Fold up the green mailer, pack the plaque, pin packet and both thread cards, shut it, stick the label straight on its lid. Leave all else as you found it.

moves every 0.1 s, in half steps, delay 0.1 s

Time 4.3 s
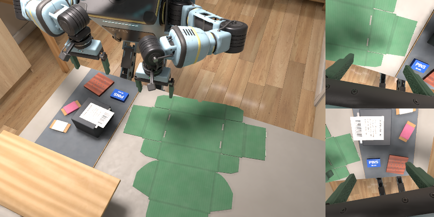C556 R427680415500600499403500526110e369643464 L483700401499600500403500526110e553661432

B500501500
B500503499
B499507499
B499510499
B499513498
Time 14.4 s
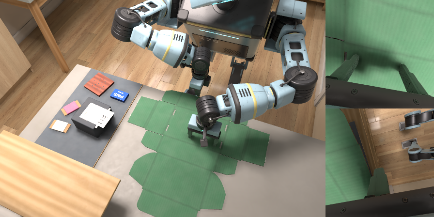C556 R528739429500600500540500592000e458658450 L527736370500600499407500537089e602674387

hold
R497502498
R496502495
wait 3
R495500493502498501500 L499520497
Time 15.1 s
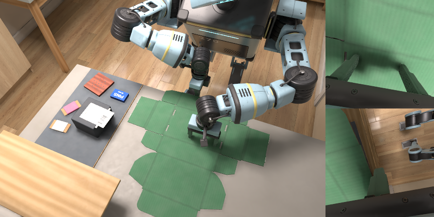C556 R527739429500600500540500592000e457658450 L527736370500600499407500537089e602674387

R490498485 L499524497
R488498481500496500500e498496503
R490498482
R491500483
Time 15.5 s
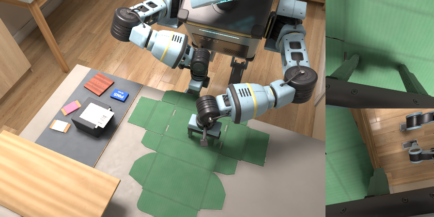C556 R526738427500600500538500593000e457657451 L527736370500600499407500537090e602674387

R495498488
R497492489
R497486489
R498484487
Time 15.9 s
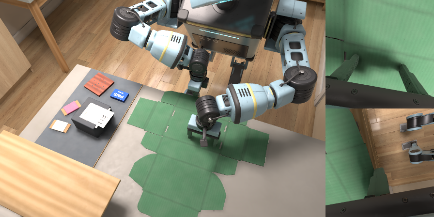C556 R525737426500600501538499593000e456657451 L527736369500600499407500537089e602674387

R496482486497500501500
R496476484489500503500
R493468480483500506500
R494466475473500510500
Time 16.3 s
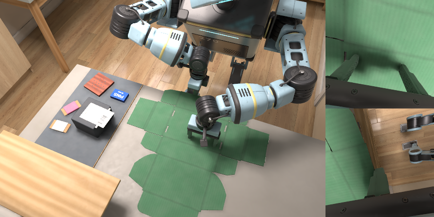C556 R525733425498600497537503593000e457653452 L527736369500600499407500537089e602674387

R491470472467500513500
R490476469464500514500e511470509
R489480468464502514500e508486502
R489484463464502514500e513488498
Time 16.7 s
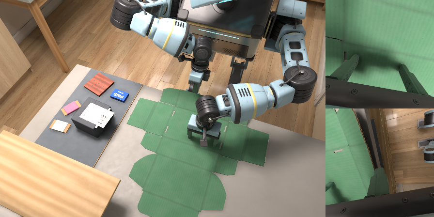C556 R523727422490596475535527590000e459648454 L527736369500600498407500537089e602674387

R487488460464502514500e511500493
R483492458461500514500e509512489
R481490457464500514500e511508490
R479488448473502510500e506498497
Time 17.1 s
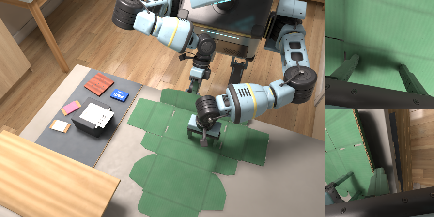C556 R521724415481585451531553579000e461648452 L527736369500600499407500537089e602674387

R475490439484502507500
R473502435
R472516437
R475532444
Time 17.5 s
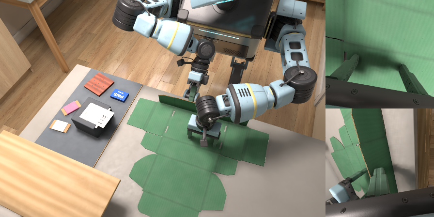C556 R516723403477579443529561574000e460650452 L527736369500600499407500537089e602674387

R479540457500500500500
R488528493510492499500
R495510527522482499500
R500506544526478499500e475488523
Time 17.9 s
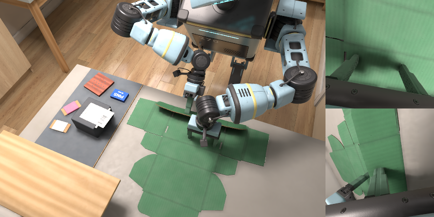C556 R514728398480581446526558577000e456653453 L527736369500600499407500537089e602674387

R503500546527478497500e477486524
R503498546527478497500e478490522
R500498547527478497500
R499498546527478497500
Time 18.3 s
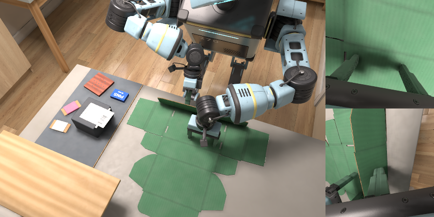C556 R514727409489591460513542590000e452651457 L527736369500600499407500537090e602674387

R496500546527478497500
R489506542526478499500
R479512536526478499500
R469516528527478497500
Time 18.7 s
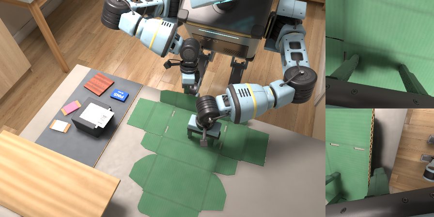C556 R512728419495597477497523597000e446653461 L527736369500600499407500537090e602674387

R462520522527478497500
R460524516527478497500e475522515
R464524514524478498500
R477514507514486499500
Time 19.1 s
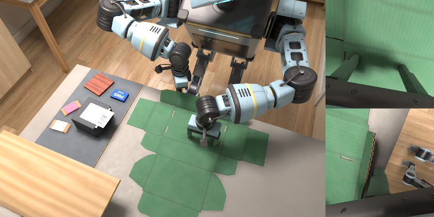C556 R505732423500600496481504598000e440658464 L527736369500600499407500537090e602674387

hold
hold
hold
R470502485500484500500
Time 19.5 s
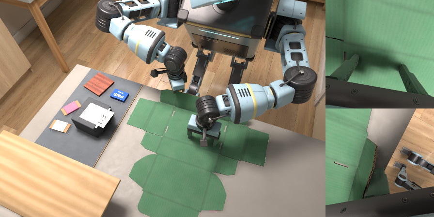C556 R503733424500600500477500597000e440659465 L527736369500600499407500537090e602674387

R442502468500468500500
R440502456500462500500
R455500446500462500500
R476502437500464500500e511510481
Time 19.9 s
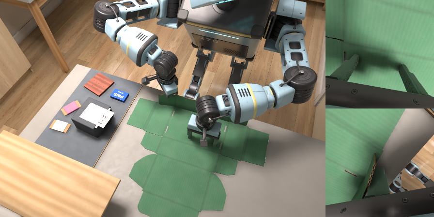C556 R492733416500600500453500588000e436663467 L527736369500600499407500537090e602674387

R493502433500464500500e524508468
R510502436500464500500e533506459
R526502443500464500500
R540500452500462500500
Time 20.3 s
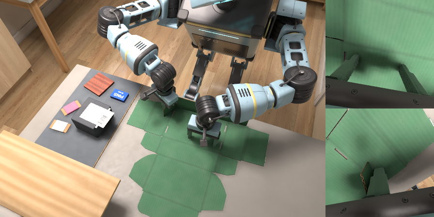C556 R493733403500600500431500572000e443664459 L527736369500600499407500537090e602674387

R551500465500462500500
R560502482500464500500
R564502498500464500500
R561502519500464500500
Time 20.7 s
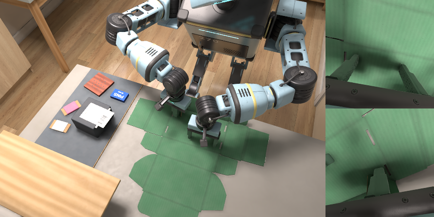C556 R506733399500600500413500550000e451666452 L527736369500600499407500537090e602674387

R551502532500468500500
R529502522498480499500
R510500506
hold
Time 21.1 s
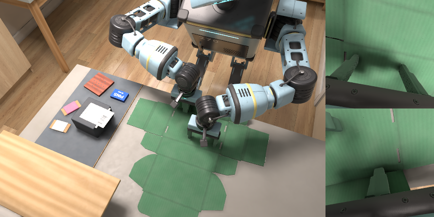C556 R513733404500600499407500536000e453665451 L527736369500600499407500537090e602674387

hold
R498502499
R492502498
R453494493e476492521
R413488486
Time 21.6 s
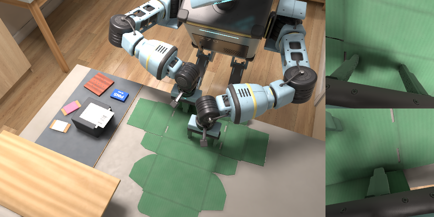C556 R512733403500600499407500536000e451665452 L527736369500600499407500537090e602674387

R394486475
R397488463
R404490446
R411494434
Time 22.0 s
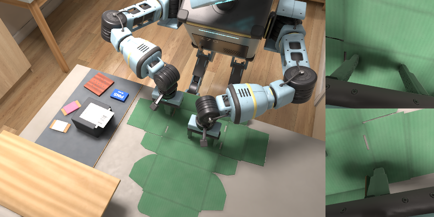C556 R490729397500600499407500536000e443666458 L527736369500600499407500537090e602674387

R414498429e514506485
R417500428
R428512437
R443532450
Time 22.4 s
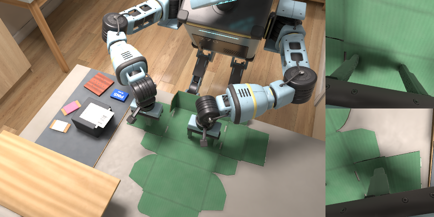C556 R471729382500600500407500536000e446669455 L527736369500600499407500537090e602674387

R469544470
R491544488500500500500
R500528496
R501512498
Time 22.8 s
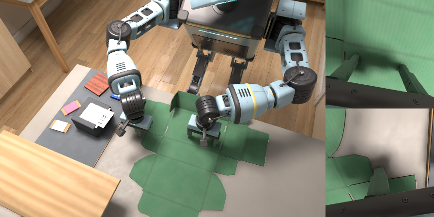C556 R466737378500600500407500536000e448674452 L527736369500600499407500537090e602675387

hold
hold
R510504494
R518504492
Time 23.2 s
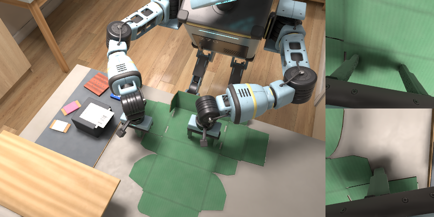C556 R466737378500600500407500536000e448674452 L527736369500600499407500537090e602675387

hold
R506502497
R506496497
R507490495
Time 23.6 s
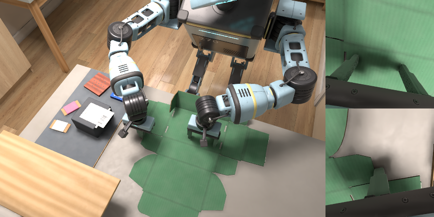C556 R467737377499600500407500536000e449674451 L527736369500600499407500537090e602675387

R507486495
R507486495
R511480493499498495500
R516472493495498488500
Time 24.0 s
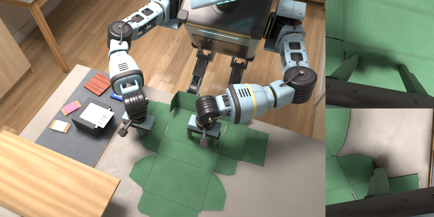C556 R468734377500600500407500536000e449673451 L527736369500600499407500537090e602675387

R519470491492500479500
R525474489490500473500
R526480487488500472500
R529484487488500470500
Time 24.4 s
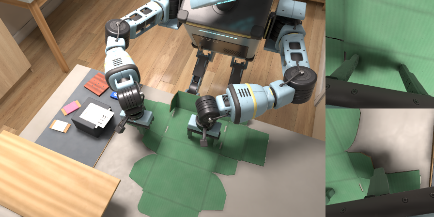C556 R470727376514599494408515535000e445673454 L527736369500600499407500537090e602675387

R535490484487498467500
R538496483488498465500
R541496482487500467500
R544496480489502471500e495518504
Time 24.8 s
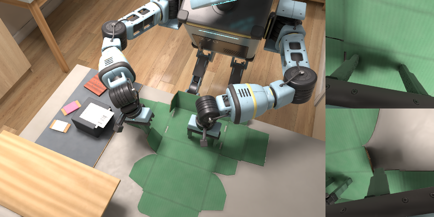C556 R477725373537592486414539532000e442678457 L527736369500600499407500537090e602675387

R553498478494500483500
R555502477497500494500
R555516477
R550528478
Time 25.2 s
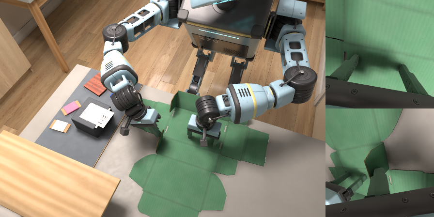C556 R489725369546587482419550531000e446680453 L527736369500600499407500537090e602674387

R541540482
R529546487
R514534492
hold
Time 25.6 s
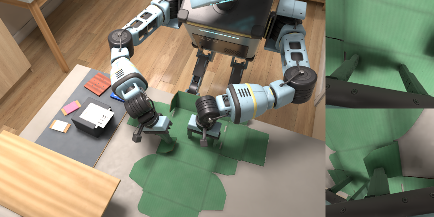C556 R497733366546587482419550531000e450684450 L527736369500600499407500537090e602674387

hold
R499502497
hold
hold
hold
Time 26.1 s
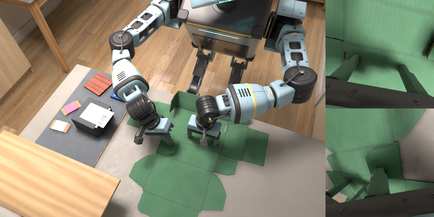C556 R497733366546587482419550531000e450684450 L527736369500600499407500537090e602674387

R490478501502502513500
R484454507501502526500
R496450519500502532500
R512466530500504532540 L505516503503502499460
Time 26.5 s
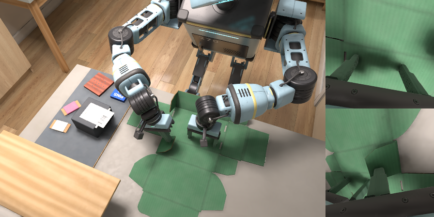C556 R495725368532593481413537532000e450675450 L527736369500600499407500537090e602674387

R530486536500504532540e509444505 L515480506503502499460
R540502538500502532540e521448496 L523434511503500499460
R545520538502502532540 L527398513502500501460
R536536533501504531540 L533398519500500500460
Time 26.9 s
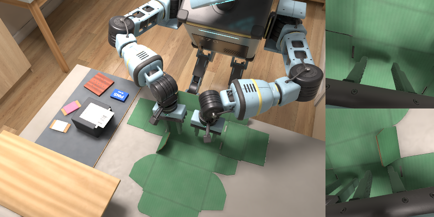C556 R503725376509598480407515534049e454665450 L531724371500600500407500537040e607668387

R526546520500504528531 L545420534500498500460e550454506
R516554509501502522500 L563448551e570462507
R509550505502500513500 L576474563
R503538502 L581492571
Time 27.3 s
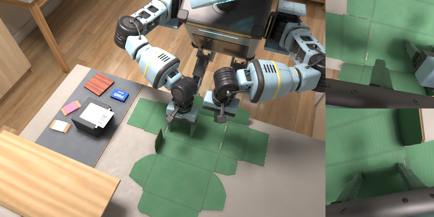C556 R507736379493598480406500535080e460665446 L544712381499600499407500536000e621660389

R500524500 L582502574501498498500
L580506573
L577520566e570504515
L567540556e564510514
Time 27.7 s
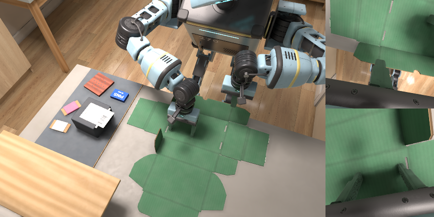C556 R507736379492598480406500535080e460665446 L561713397500600499407500535000e638661392

L541570533503498499500
L514590508
L500590496
L497572494
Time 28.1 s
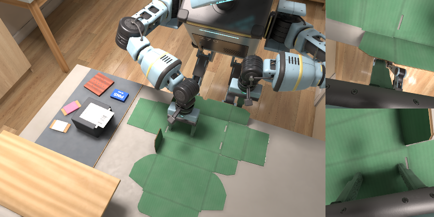C556 R507736379492598480406500535080e460665446 L566729402500600500406500535000e643669391

L498540496
L499514497500498500500
hold
hold
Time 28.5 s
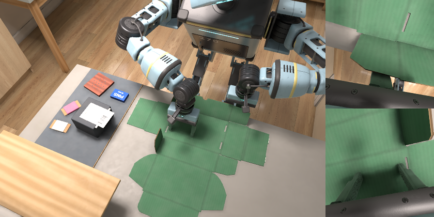C556 R507736379492598480406500535080e461665446 L566735401500600500406500534000e642672390

hold
hold
L498500496
hold
L498502496
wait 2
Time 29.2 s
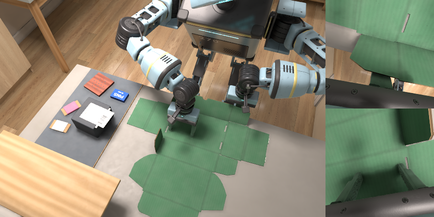C556 R507736379492598480406500535080e461665446 L566735401500600500406500534000e642672390

hold
L493496491
R500526500 L491490483
L504492465
L517498447e521498508
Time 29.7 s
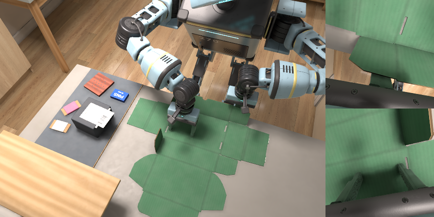C556 R507736379492598480406500535080e461665446 L565733399500600500406500534000e642671390

L514502436e518500506
L500502433e500502500
L481504438e481500493
L463504444
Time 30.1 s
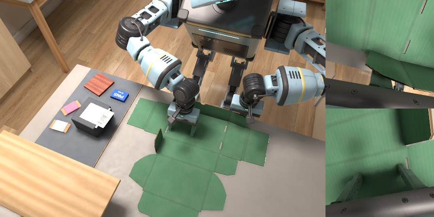C556 R507736379492598480406500535080e460665446 L567733386500600500406500534000e642671390

L448502458
L439502473
L435502492
L438504507
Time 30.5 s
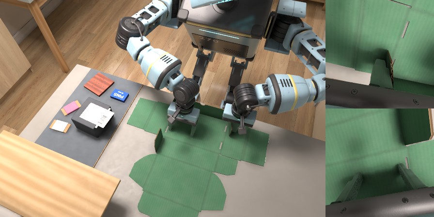C556 R507736379492598480406500535080e461665446 L555733378500600500406500534000e630672387

L444502525
L452502542
Re499514497 L469502553e472490500
L485502554e483486502
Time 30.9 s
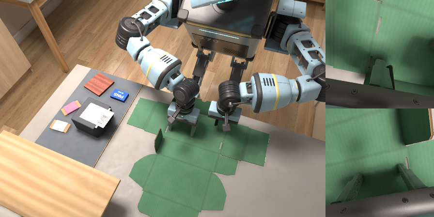C556 R507736379492598480406500535080e461665446 L544734386500600500406500534000e621671386

L496500535e493496500
L497500512
hold
hold
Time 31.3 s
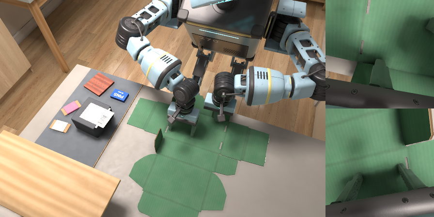C556 R507736379492598480406500535080e461665446 L543733392500600500406500534000e620671386

hold
L505500491
L527494465
L554488436
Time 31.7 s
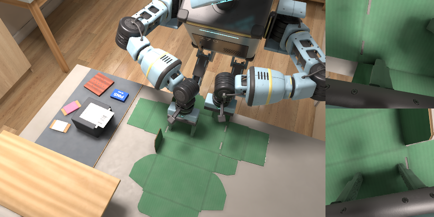C556 R507736379492598480406500535080e461665446 L545733389500600500406500534000e622671387

L567488426e565498508
L570490428e567496512
L576492433500502500500e566502513
L580494438e567506516
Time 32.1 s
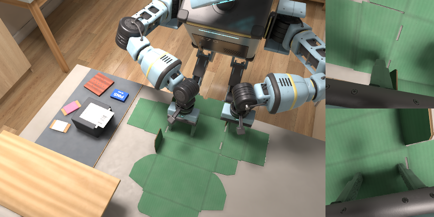C556 R507736379492598480406500535080e461665446 L561730374500600500406500534000e637671389

L584496440500500500500e563504519
L583498442e558504520
L583498442
L582502444
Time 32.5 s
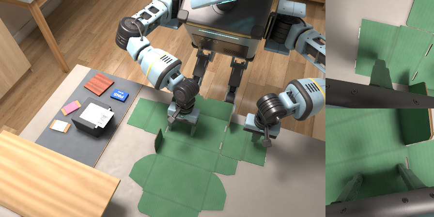C556 R507736379492598480406500535080e460665446 L580729362500600500406500535000e650672393

L567518453
L548536466
L526542480
L507540492
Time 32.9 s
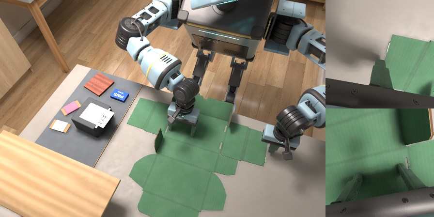C556 R507736379492598480406500535080e460665446 L591735355500600500406500535000e656676396

L499526497
hold
hold
L486506501e491490495
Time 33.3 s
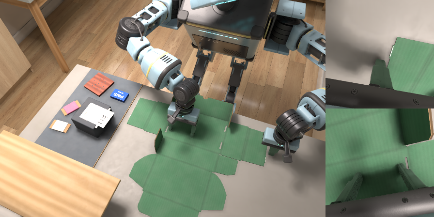C556 R507736379492598480406500535080e461665446 L591737355500600500406500535000e656677396

Re499510497 L476504505e483492493
L478504506
L490504501
R500526500 L490498501
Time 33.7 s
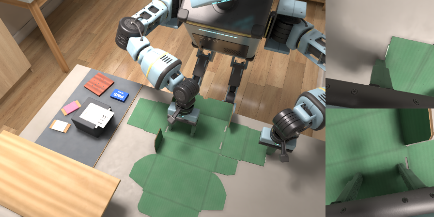C556 R507736379492598480406500535080e460665446 L589737355501600499406501534000e654676395

L490492501
L488484500
L487480502
L484474504
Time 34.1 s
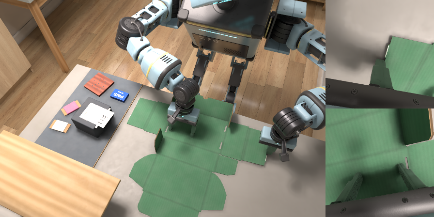C556 R507736379492598480406500535080e460665446 L589734356502600500406502534000e654675395

L479470504
L475468506
L472470509
L467472509
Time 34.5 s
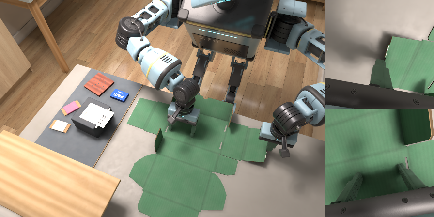C556 R507736379492598480406500535080e460665446 L586727356502600499406502534000e652673394

L466476510
L473490507
L481500501
L485488486e488486497
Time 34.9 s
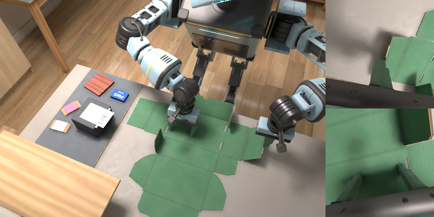C556 R507736379492598480406500535080e460665446 L583723358502600500406502534000e650671394

L476474470
L446484461
L421506461
L417532456
